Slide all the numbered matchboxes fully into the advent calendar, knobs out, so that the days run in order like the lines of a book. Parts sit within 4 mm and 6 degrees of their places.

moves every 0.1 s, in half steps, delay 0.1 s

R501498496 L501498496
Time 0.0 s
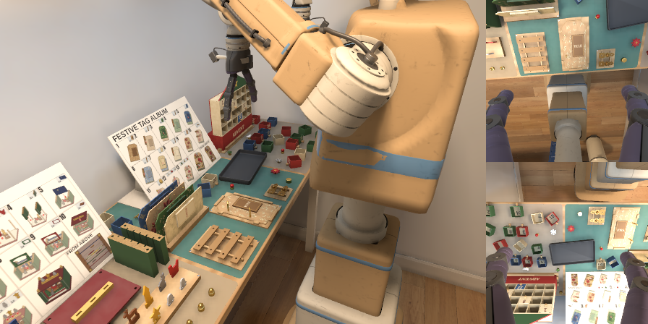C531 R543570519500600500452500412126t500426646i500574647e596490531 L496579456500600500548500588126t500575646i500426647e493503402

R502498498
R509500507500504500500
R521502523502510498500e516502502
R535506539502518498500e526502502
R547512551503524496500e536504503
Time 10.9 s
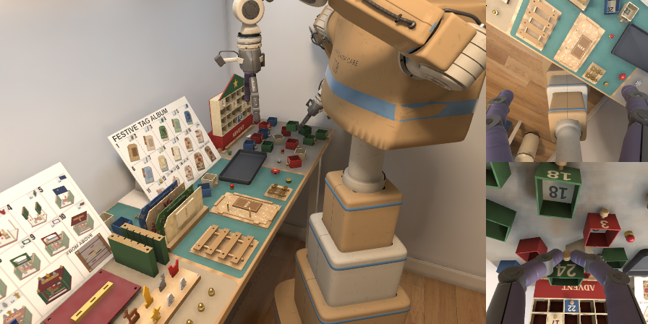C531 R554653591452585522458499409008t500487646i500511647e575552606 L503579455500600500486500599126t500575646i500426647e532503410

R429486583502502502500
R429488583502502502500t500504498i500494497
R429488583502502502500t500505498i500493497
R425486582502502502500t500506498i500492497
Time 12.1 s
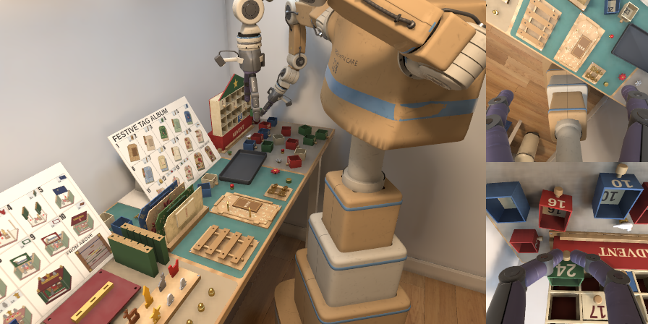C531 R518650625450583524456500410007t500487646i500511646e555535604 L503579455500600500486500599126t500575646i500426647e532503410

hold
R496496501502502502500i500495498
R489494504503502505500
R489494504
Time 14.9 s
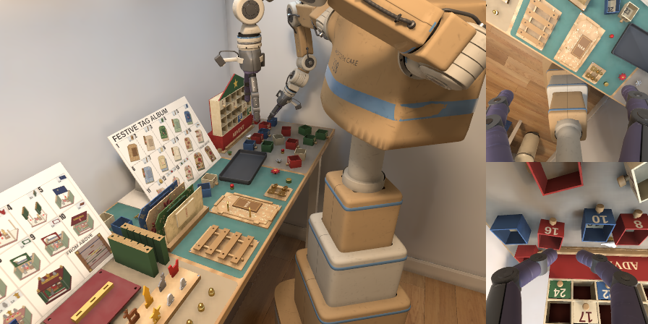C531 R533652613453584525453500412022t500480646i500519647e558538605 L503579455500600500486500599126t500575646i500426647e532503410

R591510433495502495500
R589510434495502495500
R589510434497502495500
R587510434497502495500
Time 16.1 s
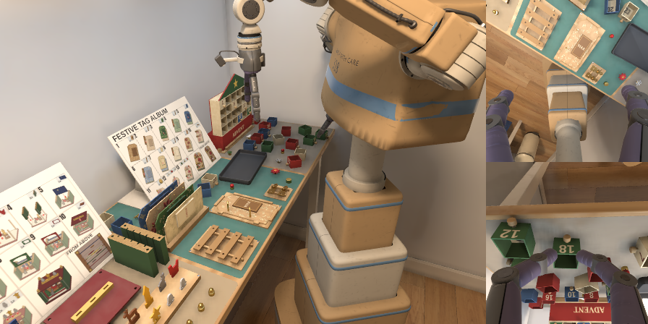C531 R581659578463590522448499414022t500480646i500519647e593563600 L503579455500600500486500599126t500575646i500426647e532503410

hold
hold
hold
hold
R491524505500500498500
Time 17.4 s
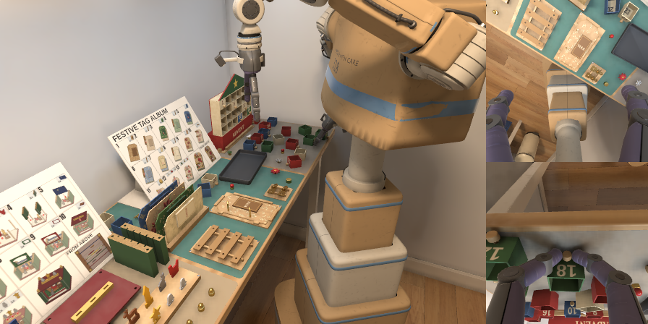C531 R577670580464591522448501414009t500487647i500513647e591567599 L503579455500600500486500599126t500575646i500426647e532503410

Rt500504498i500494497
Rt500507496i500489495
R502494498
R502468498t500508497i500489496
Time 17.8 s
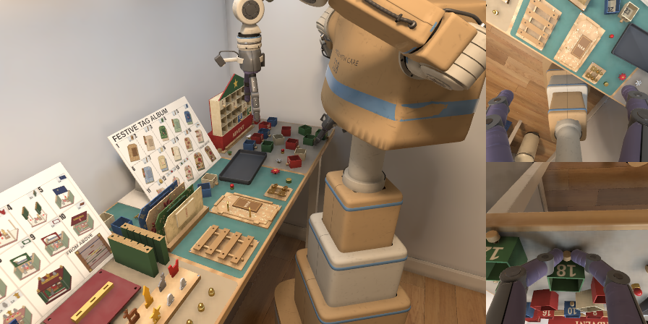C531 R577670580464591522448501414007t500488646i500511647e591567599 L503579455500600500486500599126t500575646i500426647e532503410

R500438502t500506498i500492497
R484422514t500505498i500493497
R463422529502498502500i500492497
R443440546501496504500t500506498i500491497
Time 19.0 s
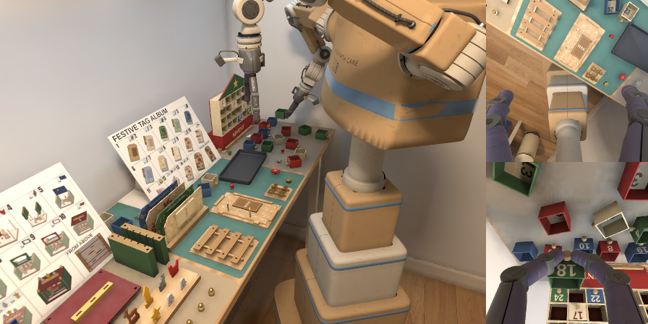C531 R543644608458588522454500411008t500488647i500512647e551531603 L503579455500600500486500599126t500575646i500426647e532503410

R423474559504496503500
R419478557502498502500
R420484551t500505498i500493497
R432490538t500506498i500492497
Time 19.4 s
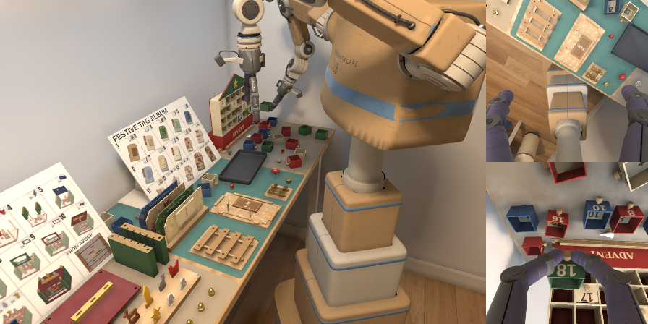C531 R525640621456587522456500410008t500488647i500512647e546524600 L503579455500600500486500599126t500575646i500426647e532503410

R452494525t500507497i500491496
R476494511i500490496
R494496501t500506497i500491496
Rt500504498i500494497
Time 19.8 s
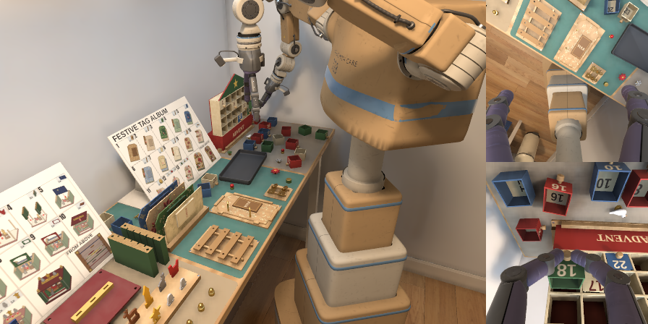C531 R516640626456587522455500411007t500489646i500512647e545523599 L503579455500600500486500599126t500575646i500426647e532503410

Ri500494498
R502496498
R498494500
R495494503498498500500
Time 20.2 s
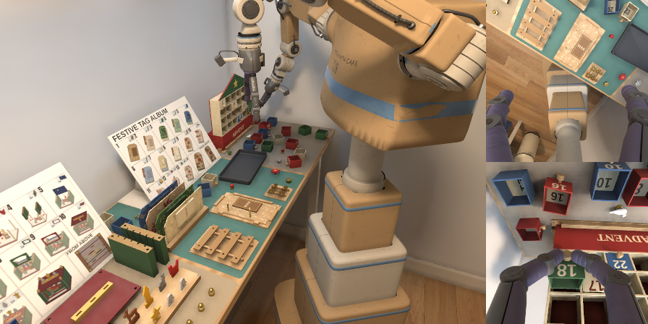C531 R516640626456587522455501411008t500488646i500512647e545523599 L503579455500600500486500599126t500575646i500426647e532503410

R489494504e494506499
R487496506e494506499
R491496505e496504499
hold
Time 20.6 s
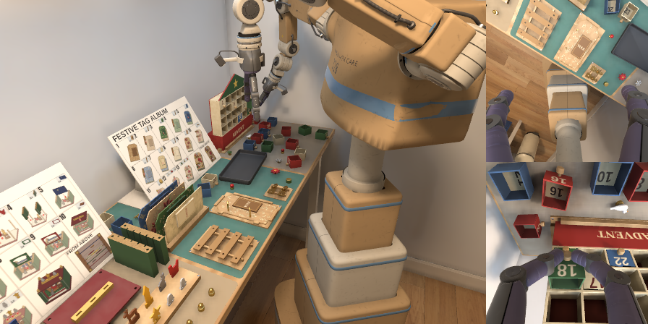C531 R513639627456587521456500410008t500488646i500512647e544524599 L503579455500600500486500599126t500575646i500426647e532503410

hold
hold
R485496506
R465496515
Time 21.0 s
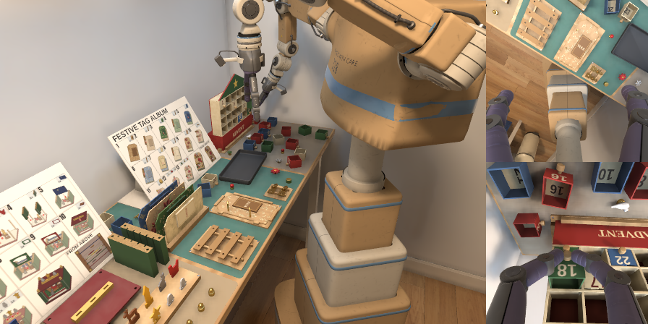C531 R512639628456587521456500410008t500488646i500512647e544524599 L503579455500600500486500599126t500575646i500426647e532503410

R461496518
R467496515t500503499i500495498
R480494509t500501500i500498500
R492494503t500499500i500501500
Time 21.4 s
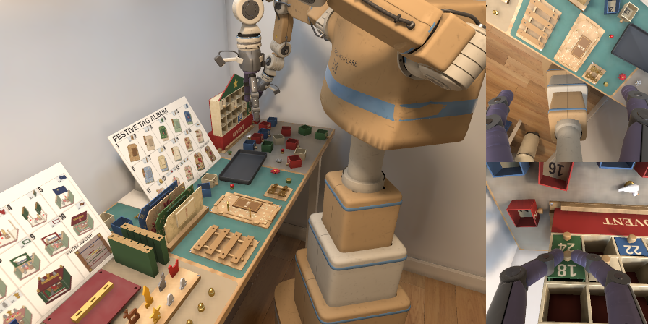C531 R505640632456587521456500410009t500488647i500513647e543525599 L503579455500600500486500599126t500575646i500426647e532503410

R498494500t500497500i500503500
R505496495t500495500i500505500
R531498478t500493499i500507499
R555502458t500497500i500502500
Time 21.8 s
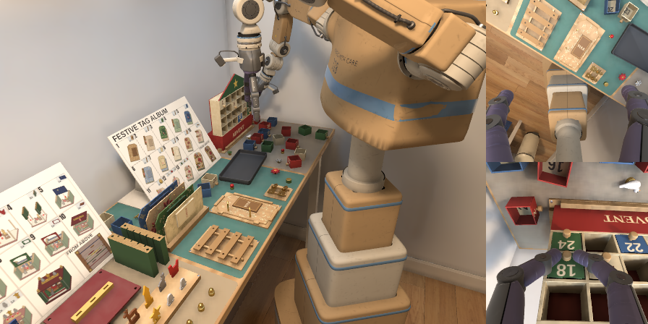C531 R506640631456587521456500410017t500483646i500517647e544524599 L503579455500600500486500599126t500575646i500426647e532503410

R553512427500496500500e498502500
R534524404498494498500t500502500e498510502
R518534389499492496500i500499500e497520504
R506536390499492496500e520536515
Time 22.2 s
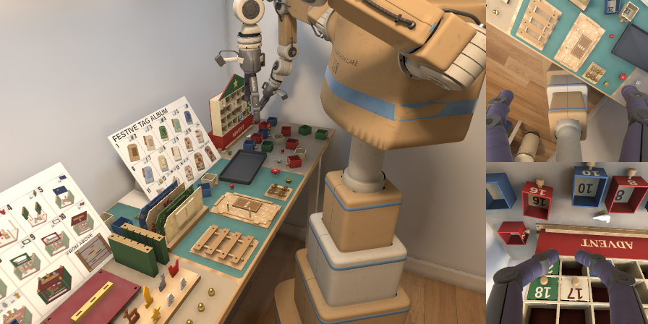C531 R514645612457588519459500409018t500483646i500517647e543526599 L503579455500600500486500599126t500575646i500426647e532503410

R502538391499492496500e539546524
R501538387497490495500
R502538387497490493500
R504534393499492496500
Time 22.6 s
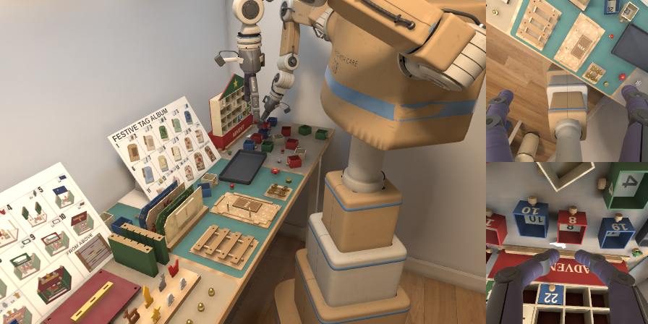C531 R514654589459590516465501406017t500483646i500517647e554539604 L503579455500600500486500599126t500575646i500426647e532503410

R501526409499494496500
R501520427498494498500
R499512453
R501504480
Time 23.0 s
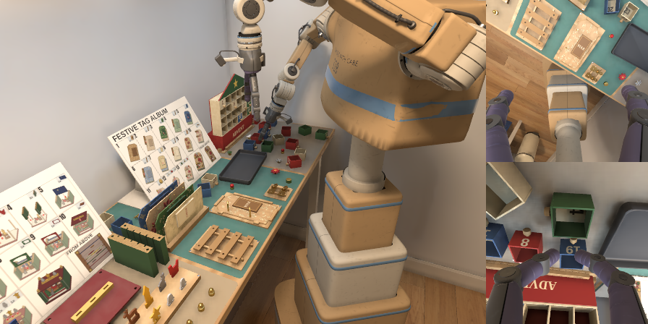C531 R514659574460590514469501405017t500483646i500517647e571561604 L503579455500600500486500599126t500575646i500426647e532503410

hold
hold
hold
hold
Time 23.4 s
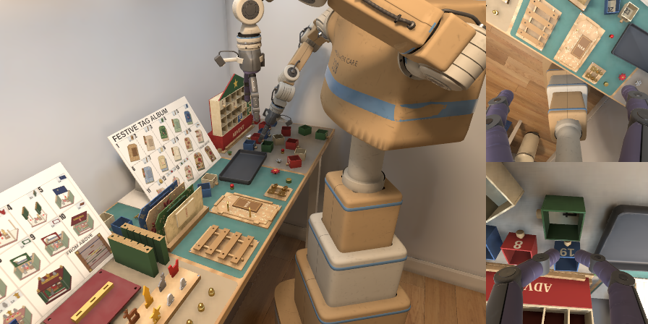C531 R514659574460591514469501405017t500483646i500517647e571561604 L503579455500600500486500599126t500575646i500426647e532503410

R492522503498500500500
R479546505
R477550505
R486534502
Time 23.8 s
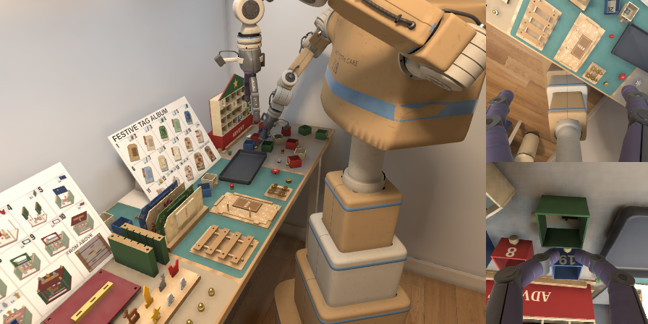C531 R510666575460591513469500405017t500483646i500517647e573570600 L503579455500600500486500599126t500575646i500426647e532503410

R492520501
R496508501t500505500i500494499
R500502500
R502500500t500505500i500494500
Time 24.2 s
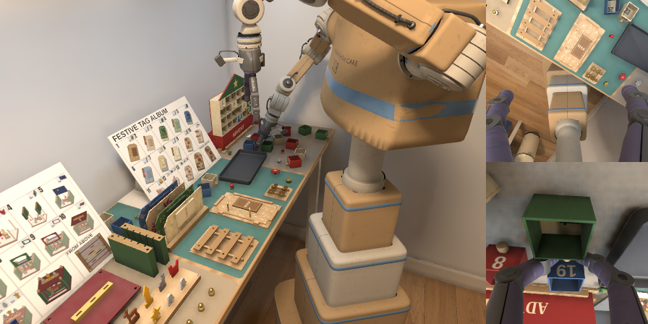C531 R509670575460591513469500405011t500486646i500513647e574573599 L503579455500600500486500599126t500575646i500426647e532503410

Rt500505500i500495500
Rt500503499i500496499
Rt500506497i500491496
R502494498i500490495
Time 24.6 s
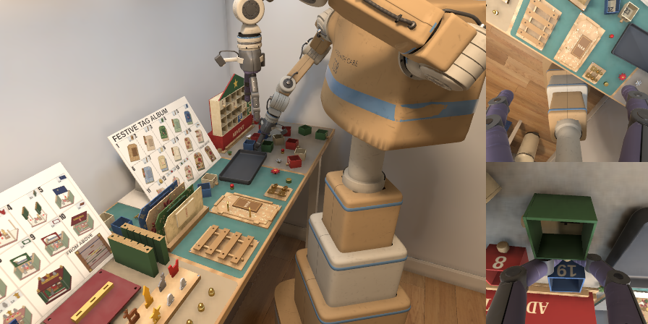C531 R509670575460591513469500405008t500488646i500512647e574573599 L503579455500600500486500599126t500575646i500426647e532503410

R500462498t500508497i500489495
R497428492500502500500t500507498i500491497
R486414470501510504500t500506498i500493497
R469416451503518508500t500507498i500492497
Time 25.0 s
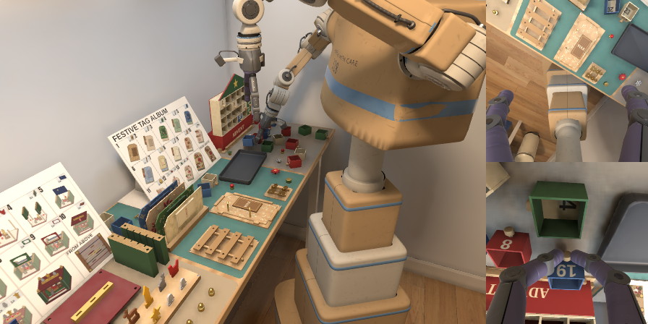C531 R507658573459590514466500406007t500488646i500512647e571567602 L503579455500600500486500599126t500575646i500426647e532503410

R441438459504520511500t500507497i500490496
R422460480505516509500i500489496
R423480503503510505500
R441492516t500506498i500491497
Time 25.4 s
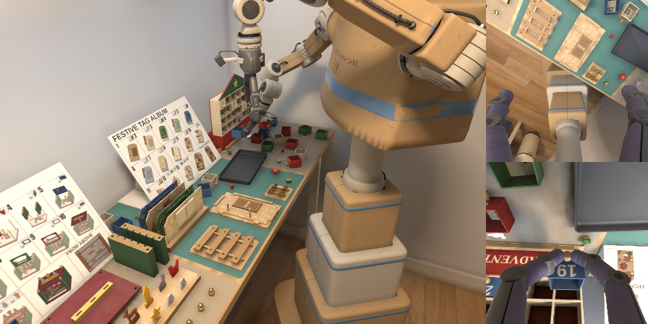C531 R493650569456587521456500410007t500489646i500512647e562578595 L503579455500600500486500599126t500575646i500426647e532503410

R470496514t500504499i500494498
R492494503500500502500t500504498i500492497
Rt500504498i500494497
hold
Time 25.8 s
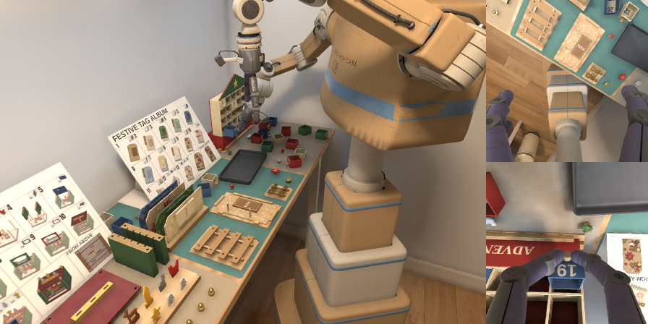C531 R489650570456587521456499410007t500488646i500512647e561578594 L503579455500600500486500599126t500575646i500426647e532503410

Ri500494498
R496496499
R492494501
R487492504
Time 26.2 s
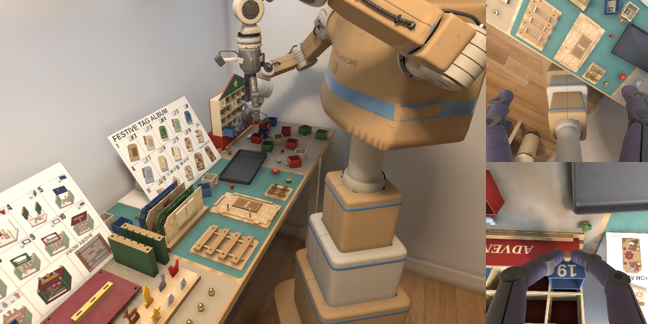C531 R488649571456587521456499410007t500488646i500512647e560579594 L503579455500600500486500599126t500575646i500426647e532503410

R485494506
hold
R498496500500500500500
hold
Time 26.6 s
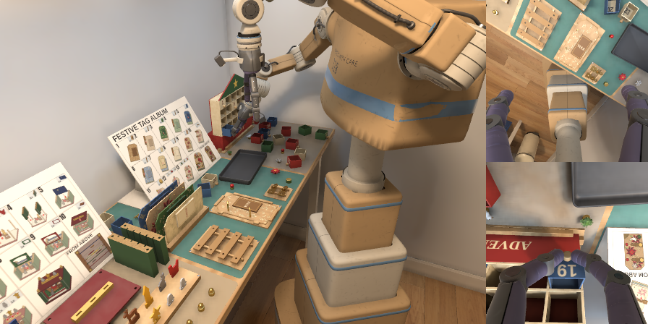C531 R486649572456587521456499410007t500488646i500512647e559579594 L503579455500600500486500599126t500575646i500426647e532503410

hold
R485496508
R467496517
R461496518
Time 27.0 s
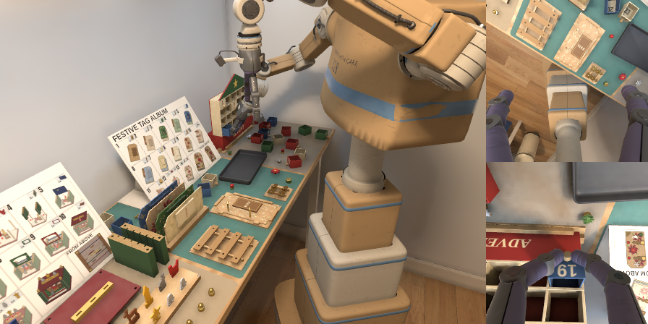C531 R482649574456587521456499410007t500488646i500512647e557579593 L503579455500600500486500599126t500575646i500426647e532503410

R467496515500500500500t500503499i500495498
R478496509t500501500i500498500
R489494504t500499500i500501500
Rt500497500i500503500
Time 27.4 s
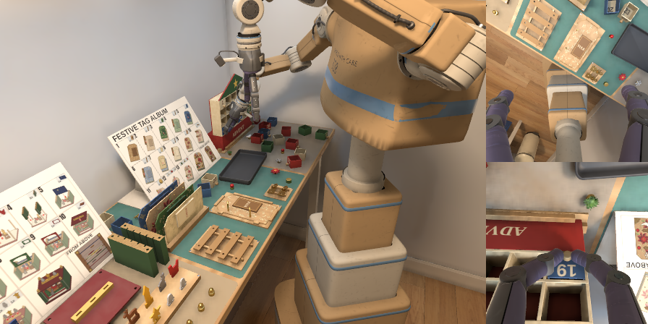C531 R477649576456588521456499410009t500488647i500513647e554579592 L503579455500600500486500599126t500575646i500426647e532503410

R507496497t500495500i500505500
R533496485t500493500i500507500
R563498473t500495500i500505500
R591502473
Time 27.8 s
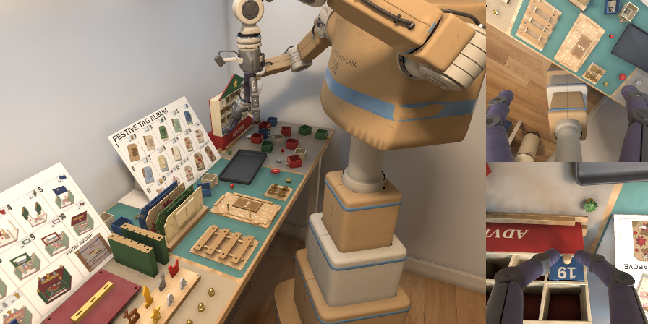C531 R483649573456587521456499410021t500481646i500519647e558579593 L503579455500600500486500599126t500575646i500426647e532503410

R604506481498500498500
R613508488
R614510495499500496500
R612512496499498496500
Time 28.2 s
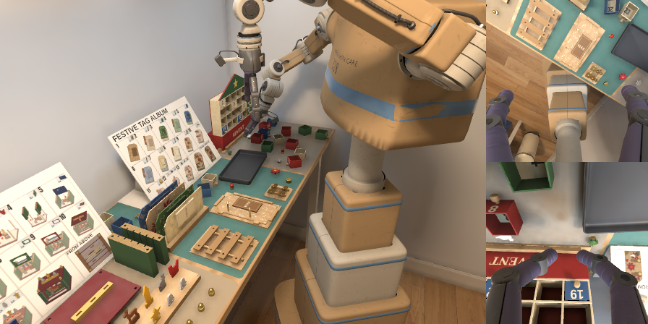C531 R505651571457588520456499410023t500480646i500520647e569569601 L503579455500600500486500599126t500575646i500426647e532503410

R612514496
R612514496498498498500
R613512499498500498500
R611510500e572504492
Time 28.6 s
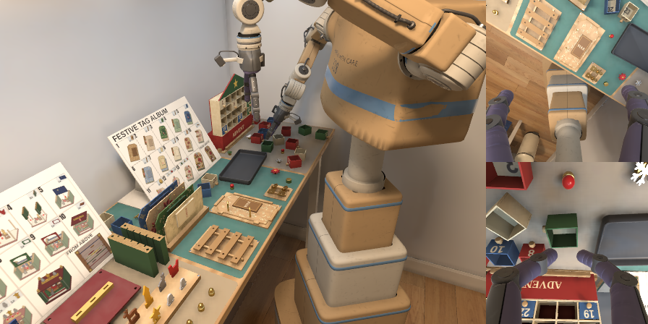C531 R528655570460590518457499410023t500480646i500520647e579559604 L503579455500600500486500599126t500575646i500426647e532503410

R613510502500500498500e567510486
R613512502e559512484
R609512500e548512487
R591510499502500500500e532512489
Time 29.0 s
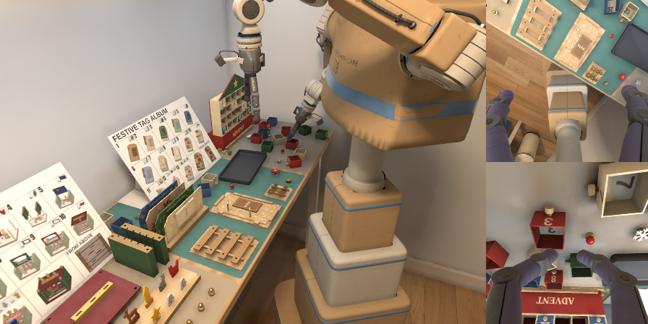C531 R554658571462591517457499410023t500480646i500520647e590560602 L503579455500600500486500599126t500575646i500426647e532503410

R573508499e519510493
R541504498
hold
hold
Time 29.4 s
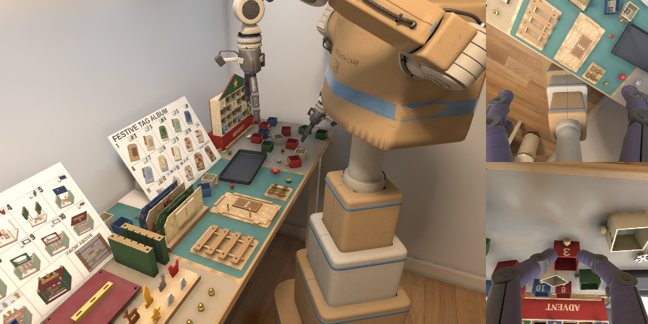C531 R560659571462591518457500410023t500480646i500520647e594562601 L503579455500600500486500599126t500575646i500426647e532503410

hold
hold
R490526502e477514503
R479550507e468526499
R476550509
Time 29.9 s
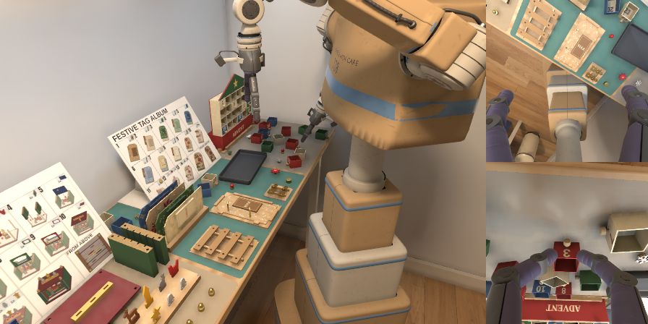C531 R559663571461590518457500410023t500480646i500520647e591565600 L503579455500600500486500599126t500575646i500426647e532503410

R487534506t500506500i500494500
R495516503
R498504500t500506500i500494500
R500500498t500506499i500493499
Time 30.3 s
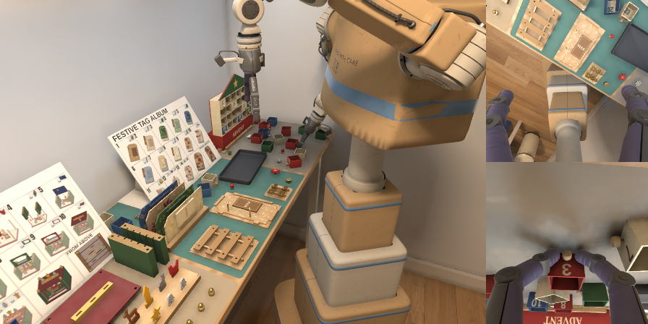C531 R556670573462591518457500410014t500485646i500515647e589567600 L503579455500600500486500599126t500575646i500426647e532503410

Rt500506500i500494500
R502498498t500501499i500498499
Rt500503498i500494497
Rt500506497i500489495
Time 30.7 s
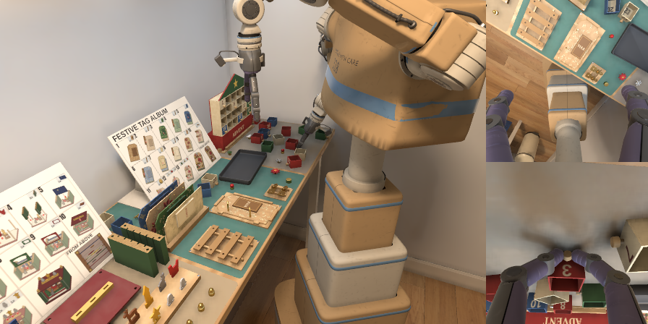C531 R556670573462591518457500410009t500488646i500513647e589567600 L503579455500600500486500599126t500575646i500426647e532503410

R502492498t500505498i500492497
R502464498t500503499i500496499
R498432498
R482412501e441448528
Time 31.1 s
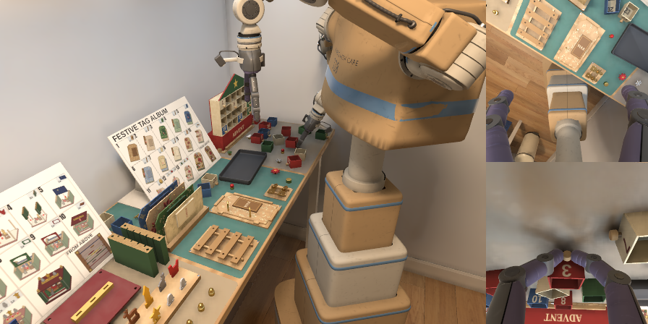C531 R555663573462591518457500410008t500488646i500512647e587563602 L503579455500600500486500599126t500575646i500426647e532503410

R460404510502500502500t500504499i500494498e415440528
R438410521t500504498i500493497
R426420523503502505500t500505498i500492497
R420428523503502507500t500506498i500491496
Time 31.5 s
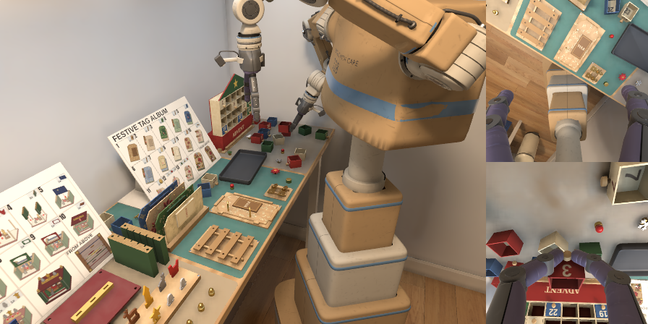C531 R544646577461590519457500410007t500488646i500512647e567548606 L503579455500600500486500599126t500575646i500426647e532503410

R416428524t500505498i500492497
R418428524501500504500t500503499i500495498e358360447
R418426522501500504500e373360419
R420428525501500504500e386370396
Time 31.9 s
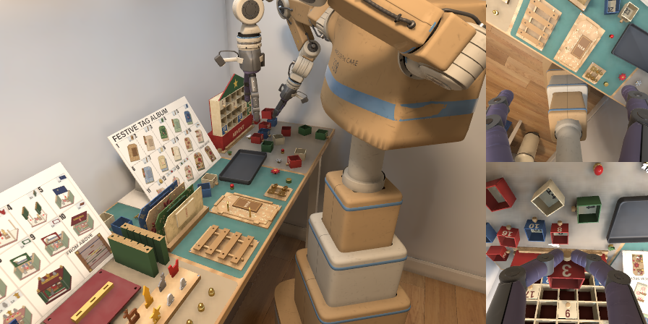C531 R525631582458588520457500410008t500488646i500512647e541522597 L503579455500600500486500599126t500575646i500426647e532503410

R419434527501502504500e417384393
R412446532e453406410
R414462538e486436443
R428478536e500468474
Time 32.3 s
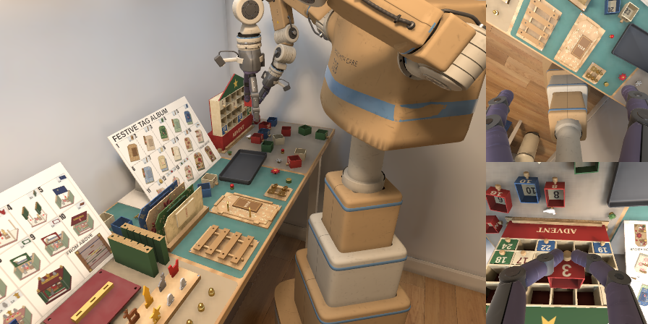C531 R507621589456587521456499410008t500488646i500512647e531502580 L503579455500600500486500599126t500575646i500426647e532503410

R447490529i500494498e505490495
R472496514i500495498e502500500
R492496503
R502496498502500500500
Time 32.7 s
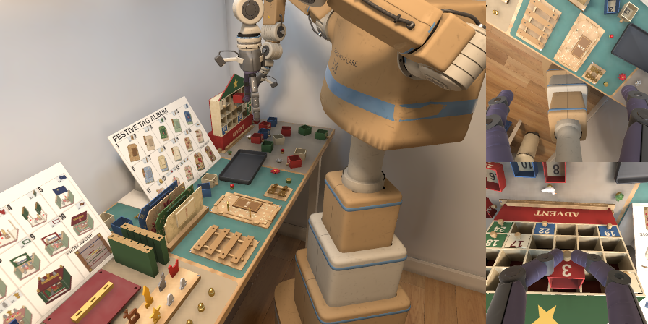C531 R499620593456588521456499410008t500488646i500512647e532501579 L503579456500600500486500599126t500575646i500426647e533503410

R505496497
hold
R502496498
R500496502502498502500
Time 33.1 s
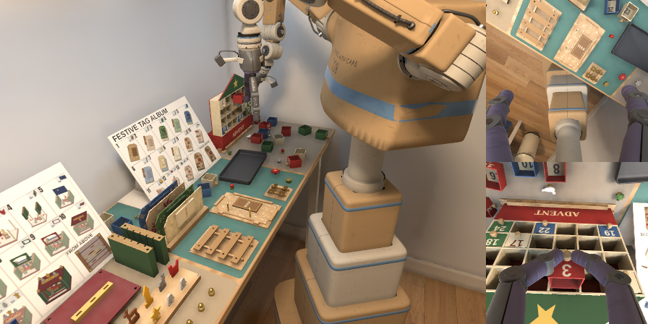C531 R500620593456587521456500410008t500488646i500512647e531501579 L503579455500600500486500599126t500575646i500426647e533503410

R497496504501498504500e513506518
R491496505e515506520
R489496506e510504514
R491496505
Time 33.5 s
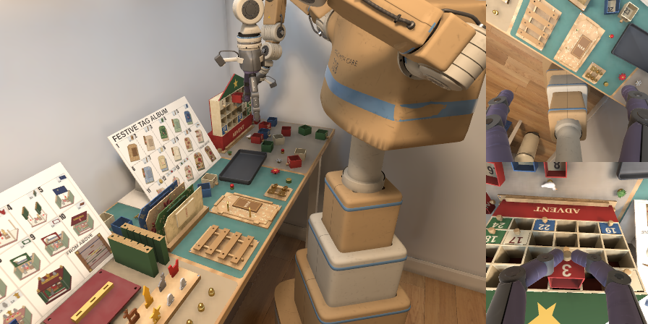C531 R497620594455587521457500410008t500488646i500512647e534501582 L503579456500600500486500599126t500575646i500426647e532503410

R498496500
hold
hold
R485496508e503506507
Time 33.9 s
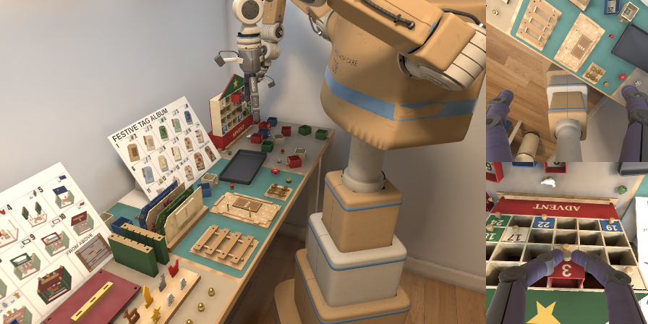C531 R497620594455587521457500410008t500488646i500512647e534501582 L503579455500600500486500599126t500575646i500426647e532503410

R467498517e508512515
R461498518e511516520
R467496515t500502499i500496499e511516520
R478494509t500501500i500499500e506510511
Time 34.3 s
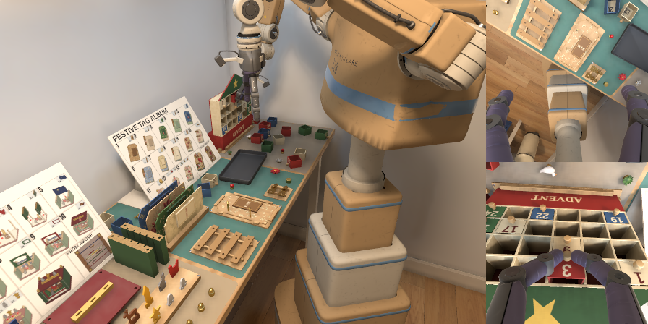C531 R490620598455587521457499410008t500488646i500512647e537504586 L503579456500600500486500599126t500575646i500426647e532503410

R489494504t500499500i500501500
Rt500497500i500503500
R507496497t500495500i500505500
R535498483t500493500i500506500
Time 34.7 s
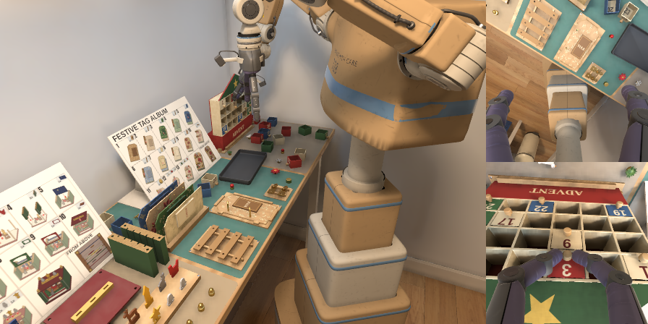C531 R488620599455587521457500410013t500485646i500515647e537504586 L503579455500600500486500599126t500575646i500426647e532503410

R563504469500496500500t500495500
R585518460500474500500i500502500
R593534457498450498500e553534550
R595546459496434497500e549550550
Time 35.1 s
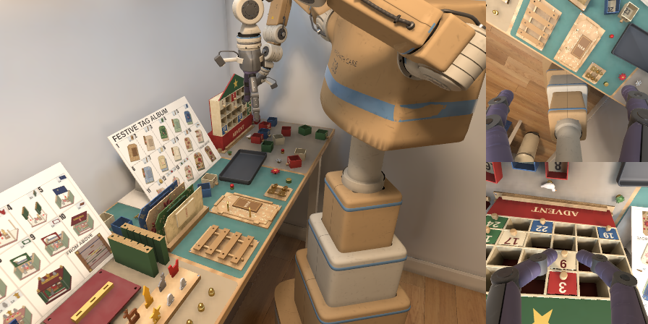C531 R504624591453587513473499404023t500480646i500519647e545507593 L503579455500600500486500599126t500575646i500426647e532503410

R591552461496428497500
R589554459498428498500
R587554456498432498500
R587556458499434496500
